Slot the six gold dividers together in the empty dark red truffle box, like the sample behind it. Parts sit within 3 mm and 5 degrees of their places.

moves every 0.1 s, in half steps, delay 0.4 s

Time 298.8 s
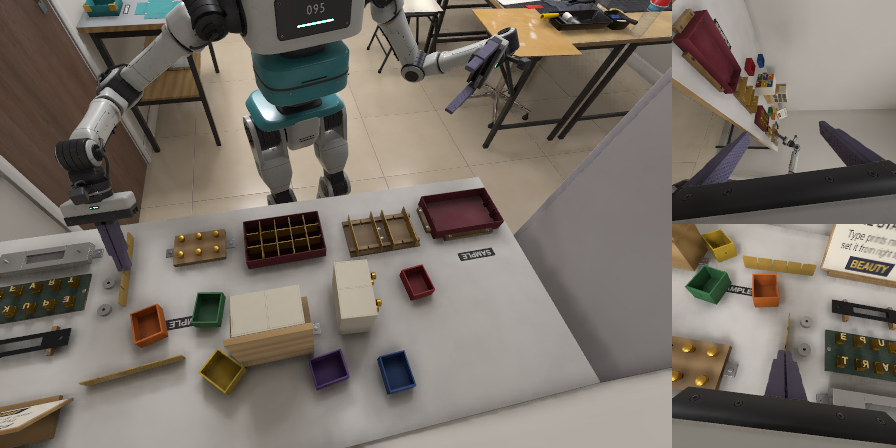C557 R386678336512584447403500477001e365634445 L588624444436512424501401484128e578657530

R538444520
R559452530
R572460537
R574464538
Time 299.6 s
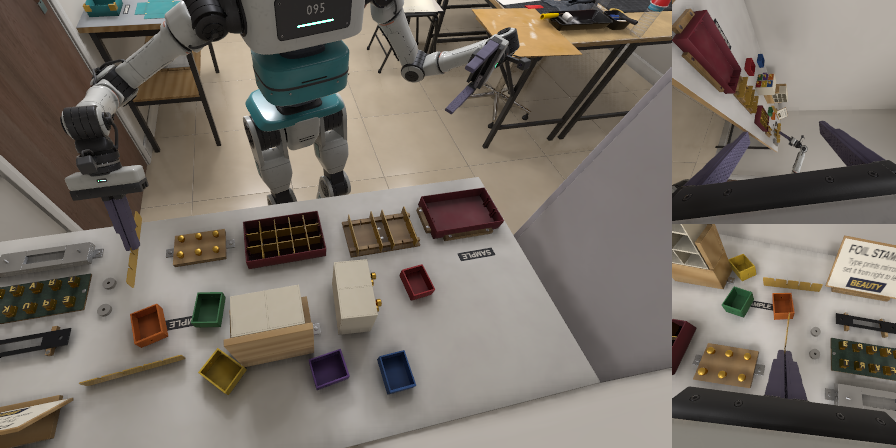C557 R398661343512584447403499477001e363631444 L588624444436512424501401484128e578657530

hold
R500500500
hold
B502500500
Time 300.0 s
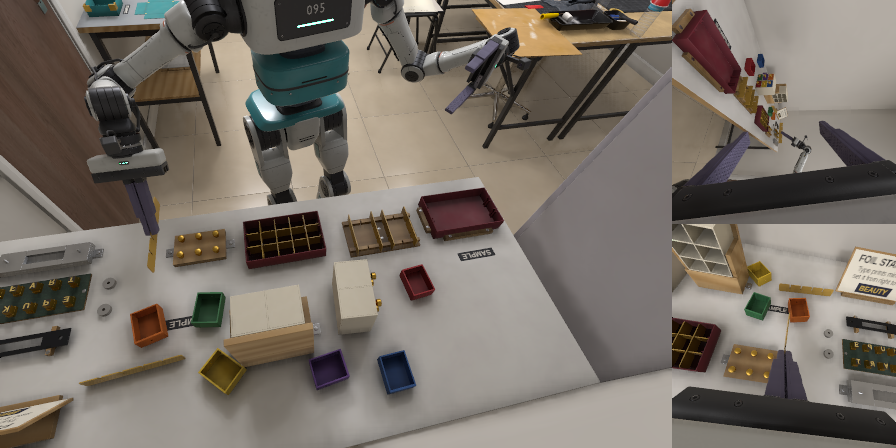C557 R408655348512584447403499477001e363629442 L588624444436512424501401484128e578657530

B510500500
B525500500
B540500500
B549500501
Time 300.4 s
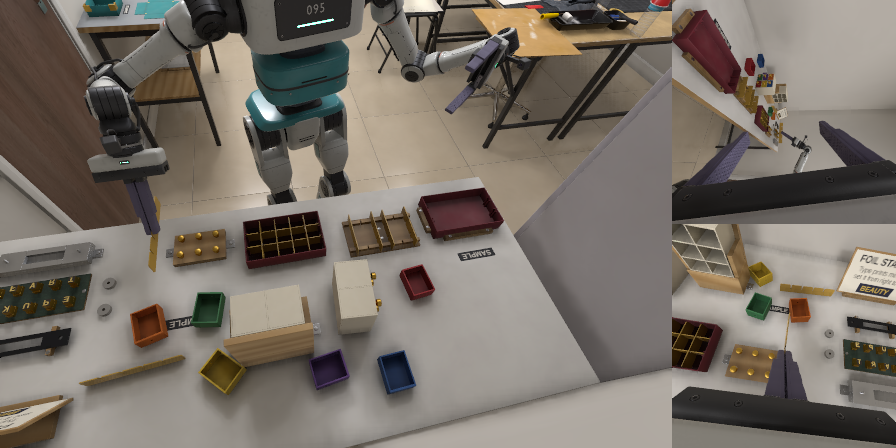C557 R408655348512584447403500477001e363629441 L588624444436512424501401484128e578657530

B551500501
B544500500
B532500500
B516500500
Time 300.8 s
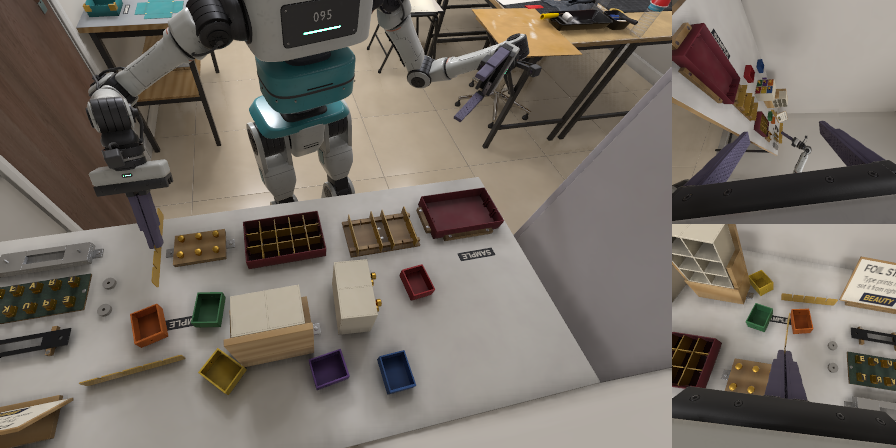C557 R412655339513584447403500477001e368629433 L592623436436512424500401485128e583657521

hold
hold
hold
hold
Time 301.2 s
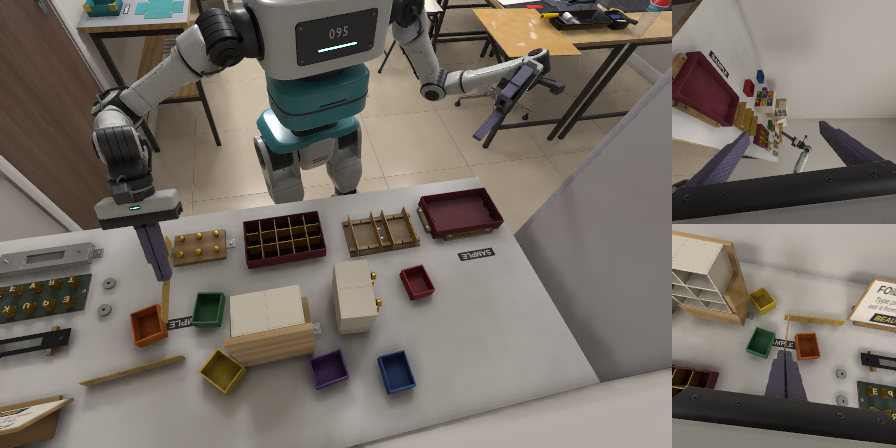C557 R423655320512584448403500477001e377629415 L602624417436512424501401484128e592657504

hold
hold
R519502508
R540504516
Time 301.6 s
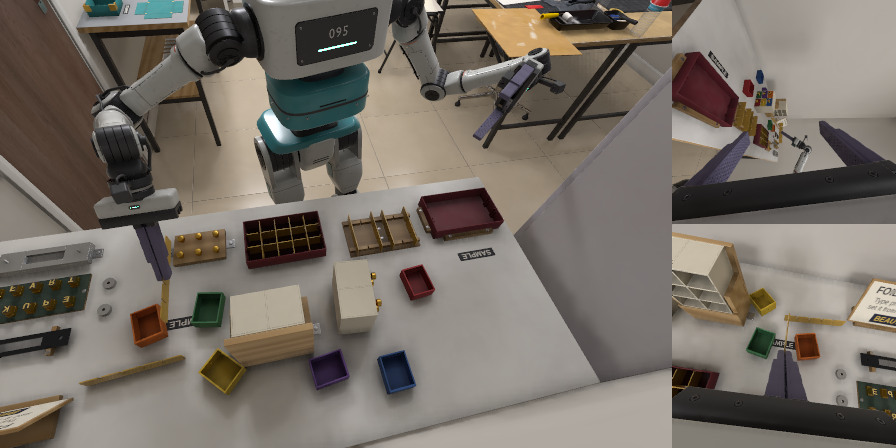C557 R422655321513584447403500477001e377629415 L602624418436512424500401484128e592657503

R562504530501498498500
R581506541505492496500
R593510549509486491500
R598510555514482488500
